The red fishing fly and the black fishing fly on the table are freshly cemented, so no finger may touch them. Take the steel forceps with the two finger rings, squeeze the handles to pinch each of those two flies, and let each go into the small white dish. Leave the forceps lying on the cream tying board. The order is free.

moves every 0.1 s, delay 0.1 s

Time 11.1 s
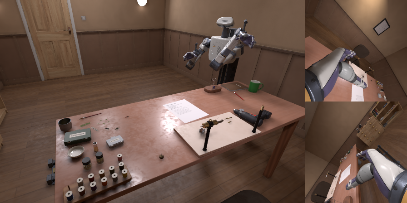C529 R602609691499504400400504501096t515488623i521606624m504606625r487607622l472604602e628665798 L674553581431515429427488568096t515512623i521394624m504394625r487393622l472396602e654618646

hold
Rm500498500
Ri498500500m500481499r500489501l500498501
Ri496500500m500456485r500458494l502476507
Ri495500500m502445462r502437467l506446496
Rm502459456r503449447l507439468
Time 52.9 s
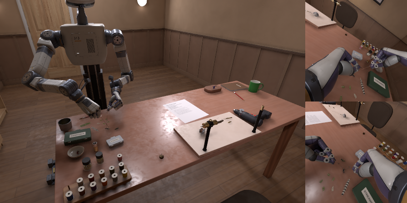C529 R426639456514594532584506447000t510542624i518545623m506545563r490543556l478542551e325599490 L436639475449542425416493553000t510458624i518455623m506455563r490457556l478458551e448632605

R501502500 L501502500
R500502500 L500502500
R500502500 L500502500
R500502500 L500502500
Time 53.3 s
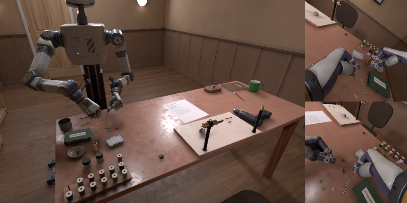C529 R426640456514594532584506447000t510542624i518545624m506545563r490543556l478542551e325599490 L436640475449542425416493553000t510458624i518455623m506455563r490457556l478458551e448632605

R500502500 L500502500
R500503500 L500503500
R500500500 L500500500500500500500
hold
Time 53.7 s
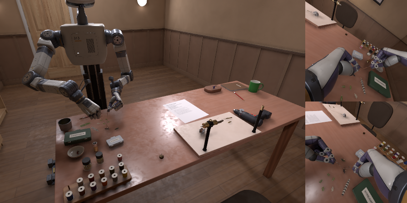C529 R426640456514594532584506446000t510542624i518545623m506545563r490543556l478542551e325600490 L436640475449542425416494553000t510458624i518455623m506455563r490457556l478458551e448632606

hold
hold
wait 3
R499500500 L500500499500502499500
R499500501 L501500499
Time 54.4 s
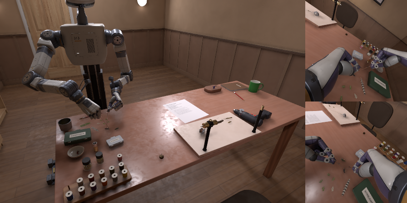C529 R426640456514594532584506447000t510542624i518545623m506545563r490543556l478542551e325600490 L436640475450542424415493553000t510458624i518455623m506455563r490457556l478458551e447632606

R500499502 L500500498
R502499504 L498499496
R503498506 L496498495
R504498507 L496497494
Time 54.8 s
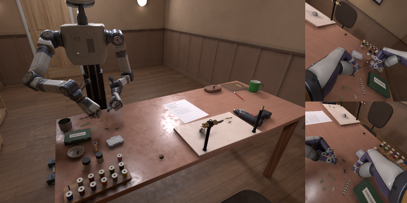C529 R426639457514594532584506446000t510542624i518545624m506545563r490543556l478542551e325600490 L436640474449542425416494554000t510458624i518455623m506455563r490457556l478458551e448632605

R504498507 L496498494i506527483e503501493
R504498506 L496498493e506500492
R503499506 L497499494e509500493
R503499505 L497499495i506526484e508500494
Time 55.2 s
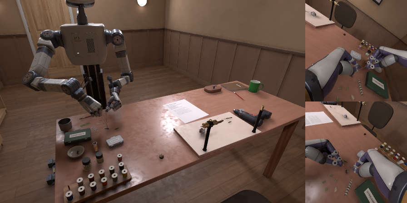C529 R427638459514594532584506446000t509542624i518545624m506545563r490543556l478542551e325600490 L434639471449542425416494554000t510458624i518455623m506455563r490457556l478458551e448633602

R502500504 L498500496e506500495
R502500503 L498500496
R502500503 L498500497
R502499503 L498499497
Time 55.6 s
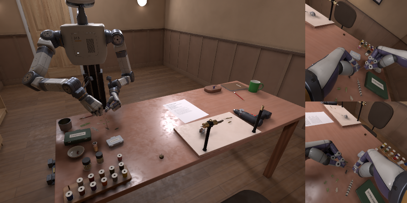C529 R428638460514594532584506446000t509543624i518546624m506545563r490543556l478542551e325600490 L434638470449542425416494554000t510458624i518455623m506455563r490457556l478458551e450633600

R502496503 L498495497
R502491503 L498490497
R502482503 L498482498
R502476503 L497476498
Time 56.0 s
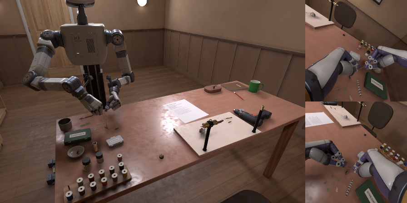C529 R428636460514594532584506446000t509543624i518546624m506545563r490543556l478542551e325599490 L434636470449543425416494554000t509458624i518455623m506455563r490457556l478458551e451633600

R502477503 L498477498
R502484503 L498483498
R502491503
L498496498
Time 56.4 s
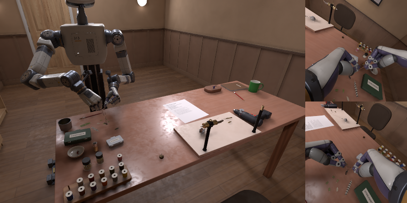C529 R428628460514594532584506446000t509543624i518546624m506545563r490543556l478542551e325597488 L434629470449543425416494554000t510458624i518455623m506455563r490457556l478458551e452633598

hold
L498499498
hold
R502498502501500500500 L497498496
R500496499501501500500 L496496494499502500500
